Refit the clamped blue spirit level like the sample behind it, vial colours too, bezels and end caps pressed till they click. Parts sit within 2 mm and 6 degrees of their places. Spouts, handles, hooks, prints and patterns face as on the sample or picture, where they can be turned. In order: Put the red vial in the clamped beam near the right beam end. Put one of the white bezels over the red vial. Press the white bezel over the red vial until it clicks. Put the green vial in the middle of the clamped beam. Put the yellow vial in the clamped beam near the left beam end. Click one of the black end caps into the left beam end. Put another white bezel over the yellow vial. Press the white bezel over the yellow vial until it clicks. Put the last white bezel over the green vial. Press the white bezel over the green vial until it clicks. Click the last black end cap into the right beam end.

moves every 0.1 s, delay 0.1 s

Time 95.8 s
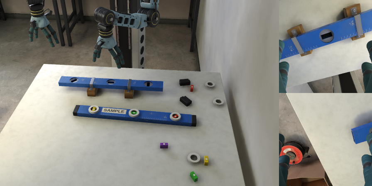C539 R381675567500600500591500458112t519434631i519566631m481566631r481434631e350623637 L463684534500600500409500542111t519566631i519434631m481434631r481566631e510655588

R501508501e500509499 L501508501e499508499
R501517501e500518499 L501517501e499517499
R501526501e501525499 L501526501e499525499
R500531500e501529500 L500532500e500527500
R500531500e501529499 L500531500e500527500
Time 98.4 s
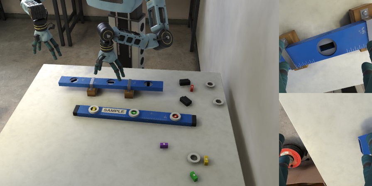C539 R381693567500600500591500458112t519434631i519566631m481566631r481434631e349652635 L462702534500600500409501542111t519566631i519434631m481434631r481566631e527674565

Re499515494 Le506502483
R501500501e500513495 L501500501e504502486
R501500501e500510496 Le503502489
Re500507497
hold
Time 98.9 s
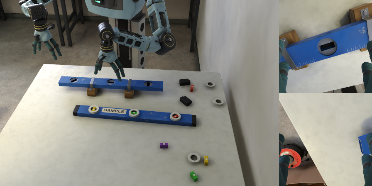C539 R381693567500600500591500458112t519434631i519566631m481566631r481434631e348657633 L463702534500600500409500542111t519566631i519434631m481434631r481566631e529675558

hold
hold
R495500506500499500500e495494506 L513501501t500494500i500506500m500506500r500494500e517492498
R489499513500498500500e489488514 L527503501499499501500t500488500i500512500m500512500r500488500e536481499
R482498521500497500500 L547504501498498501500t500488500i500512500m500512500r500488500e560465503
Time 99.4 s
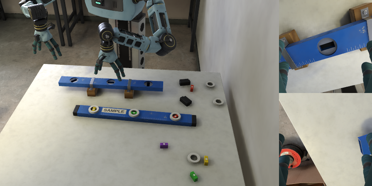C539 R380693567500600500591500458112t519434631i519566631m481566631r481434631e348658633 L463702534500600500409500542111t519565631i519435631m481435631r481565631e531675557

R479498527500496500500 L562505503497497501500t500489500i500511500m500511500r500489500e574457514
R480499525500496500500 L574506503497496502500t500489500i500511500m500511500r500489500e581449527
R485501520500497501500 L581507504496495502500t500489500i500511500m500511500r500489500e580435538
R491501512 L584507503496495502500t500489500i500511500m500511500r500489500e573410544
L584506503495495501500t500489500i500511500m500511500r500489500e554384544
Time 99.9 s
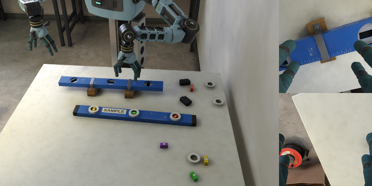C539 R373693576500600500593500463112t519434631i519566631m481566631r481434631e343653645 L488705534497600496407499538077t519546631i519452631m481452631r481548631e560657564

R498501502500499500500 L584506503495495501500t500489500i500511500m500511500r500489500e529375543
L584504502495495501500t500488500i500511500m500511500r500489500
L585504502494494501500t500488500i500512500m500512500r500488500
L586503501494494501500t500489500i500512500m500512500r500488500
L586505501494494501500t500494500i500507500m500507500r500493500
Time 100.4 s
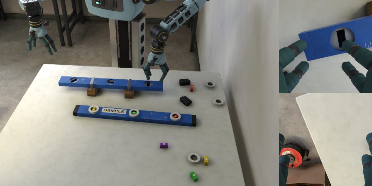C539 R372693577500600500593500464112t519434631i519566631m481566631r481434631e342653646 L522708535496599489405499531044t519529631i519468632m481468632r481532632e574612582

R501499501 L585506501494495501500t500496500i500506500m500506500r500494500
L580509502495495501500t500496499i500505499m500505499r500495499
L572511502496496500500t500492497i500513496m500513496r500487496
L555514502t500501500i500502500m500502500r500498500
L538515502498499499500
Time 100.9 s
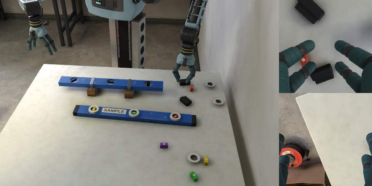C539 R372693577500600500593500464112t519434631i519566631m481566631r481434631e342653646 L556712535494598481403499524023t519519630i519479631m481479631r481521631e573600594

L521511502t500504501
hold
Li500499500m500499500r500501500
L500500501
hold
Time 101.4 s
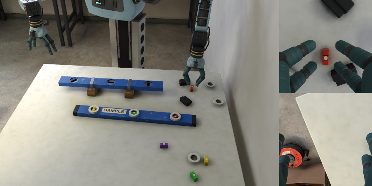C539 R372693577500600500593500464112t519434631i519566631m481566631r481434631e342653646 L566716536495598480403500523026t519521631i519479631m481479631r481521631e574603595

hold
hold
hold
R499500502 L499499502
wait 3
L499508501
L499517500
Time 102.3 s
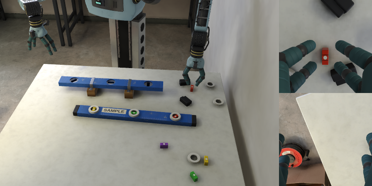C539 R372693577500600500593500464112t519434631i519566631m481566631r481434631e342653646 L566716536495598480403500523026t519521631i519479631m481479631r481521631e574603595

L499523500
L500523501
L500519501
L500514502
hold
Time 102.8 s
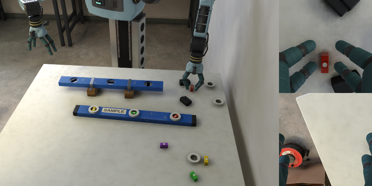C539 R372693577500600500593500464112t519434631i519566631m481566631r481434631e342653646 L565724536495598480403500523026t519521631i519479631m481479631r481521631e575607590

hold
L500500501
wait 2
Lt500496500i500505500m500505500r500495500
hold
Lt500496500i500505500m500505500r500495500
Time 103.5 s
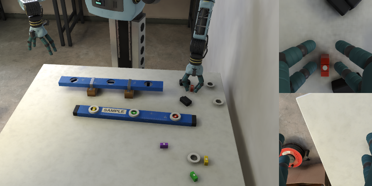C539 R372693577500600500593500464112t519434631i519566631m481566631r481434631e342653646 L566726536495598480403500523025t519521631i519479631m481479631r481521631e575609589

Lt500496500i500505500m500505500r500495500
Lt500496500i500505500m500505500r500495500
Lt500496500i500505500m500505500r500495500
Lt500496500i500505500m500505500r500495500
Lt500496501i500505500m500501500r500499500
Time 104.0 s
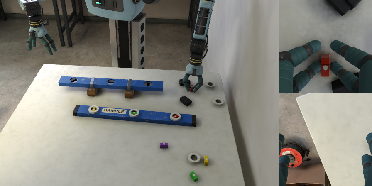C539 R372693577500600500593500464112t519434631i519566631m481566631r481434631e342653646 L566726536495598480403500523011t519514631i519487631m481486631r481514631e575609589

Lt500496500i500505500r500500499
Lt500495500i500505500m500500499r500500499
Lt500494500i500505500
Lt500495500
L500495501t500498499i500505498m500507498r500494498
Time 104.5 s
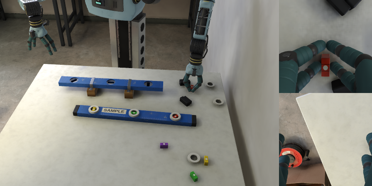C539 R372693577500600500593500464112t519434631i519566631m481566631r481434631e342653646 L566726536495598480403500523000t519508631i519493631m481486631r481514631e575609589

L500487501t500499498i500505497
L500474501
L500461501
L499453501
L500450501
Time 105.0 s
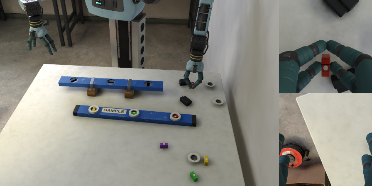C539 R372693577500600500593500464112t519434631i519566631m481566631r481434631e342653646 L566719536495598480403500523000t519508631i519495631m481488631r481513631e574604593

L499456501
L500465501
L500476501
hold
hold
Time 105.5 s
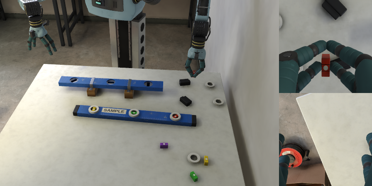C539 R372693577500600500593500464112t519434631i519566631m481566631r481434631e342653646 L566702536495598479403500523000t519508631i519495631m481488631r481513631e572597603

hold
hold
B500501499
B503507492
B510518478
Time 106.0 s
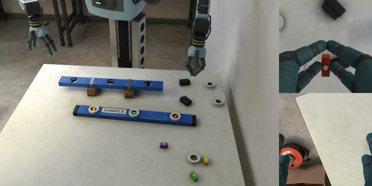C539 R372693577500600500593500464112t519434631i519566631m481566631r481434631e342653646 L565701535495598480403500524000t519508631i519495631m481488631r481513631e572596604

B517531462
B522542450
B526548442
B528551438
B528550439
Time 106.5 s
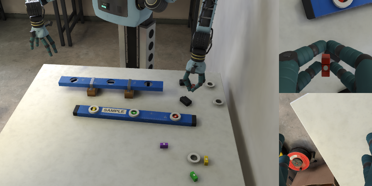C539 R374693576500600500586500448112t519434631i519566631m481566631r481434631e355653649 L558701501491598481408500540000t519508631i519495631m481488631r481513631e576597572

B525545445
B520536455
L499497503 B514526468
B507514483
hold
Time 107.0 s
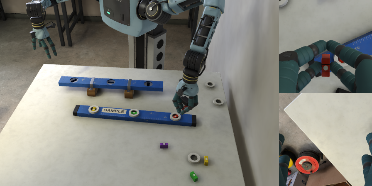C539 R376693573500600500575500434112t519434631i519566631m481566631r481434631e371653649 L544701468489598483416500555000t519508631i519495631m481488631r481513631e573596532

hold
hold
Li500503498
hold
hold
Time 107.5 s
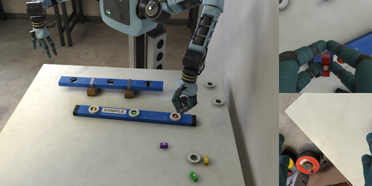C539 R376693574500600500575500434112t519434631i519566631m481566631r481434631e371653649 L544701469488598483417500555000t519508630i519494630m481488631r481513631e573596531

hold
Li500503499
hold
Li500504499
hold
hold
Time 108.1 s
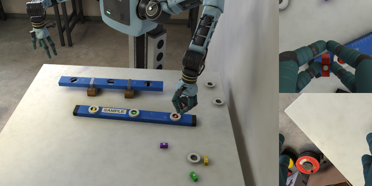C539 R376693574500600500575500434112t519434631i519566631m481566631r481434631e372653649 L544701468488598483417500555000t519507630i519494630m481488631r481513631e573596530

L499499502500501500500
L491499505500505500500
L480500510499512500500
L466501517499521501500
L454501522499529501500
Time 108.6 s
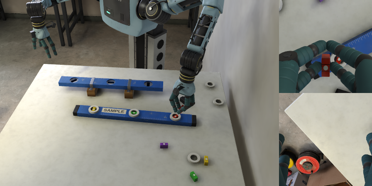C539 R376693574500600500575500434112t519434631i519566631m481566631r481434631e372653649 L540701470487598483421500561000t519508630i519494631m481488631r481513631e573596530

L446501526499536501500
L443501528499541502500i500503498
L443501529499544502500
L445501529500545503500
L446501529500546503500
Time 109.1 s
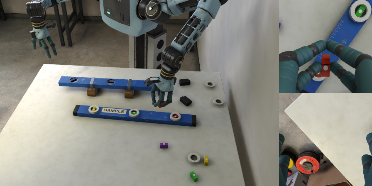C539 R376693574500600500575500434112t519434631i519566631m481566631r481434631e372653649 L517702481479597491464501593000t519508630i519494630m481488631r481513631e573599526

L447501529500547503500
L448500528500547503500i500504499
L449500528500547503500
L449501529501547502500
L449501529501547502500
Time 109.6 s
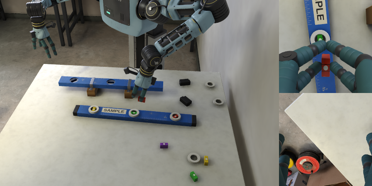C539 R376693574500600500575500434112t519434631i519566631m481566631r481434631e372653649 L495702493475597508530500595000t519508630i519494631m481488631r481513631e572611515

L450501529501547502500
L450500529501547503500
L450500530502548502500
L449500531502547502500i500503498
L448501532502547501500e431572479
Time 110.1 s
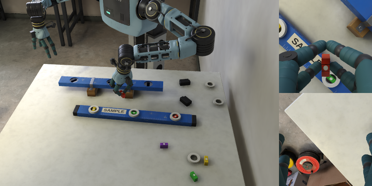C539 R376693574500600500575500434112t519434631i519566631m481566631r481434631e372653649 L475703505484596524584500554000t519508630i519495631m481488631r481513631e561639500

L448501534502547501500
L447500536501547501500
L446500537501547501500
L444500539501546501500i500504499e411518499
L443500541502546500500e410500501
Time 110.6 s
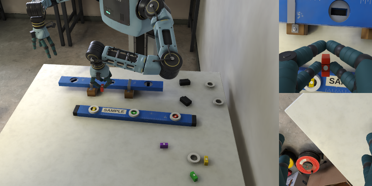C539 R376693574500600500575500434112t519434631i519566631m481566631r481434631e372653649 L453704519503595532600500490000t519508630i519494630m481488631r481513631e530663494

L442501542501545500500e410487506
L442502543501543500500e411479513
L444503543501539500500e417480523
L448505540501533500500e427485531
L458507533501522501500
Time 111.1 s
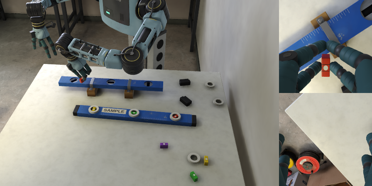C539 R375693574500600500575500434112t519434631i519566631m481566631r481434631e372653649 L430705536524594526575499434000t519508630i519495631m481488631r481513631e493660498

L470509525500512501500i500503498
L483507515
hold
L499501503
hold
